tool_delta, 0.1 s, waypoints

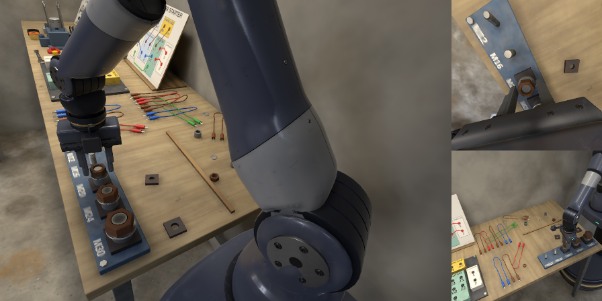R -239 412 433, -1 100 0, 90 1 43, 40. Base. Camera 483, 9 59 80, 99 -15 0

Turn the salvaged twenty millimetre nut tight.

R500500501500501445500 B499501500
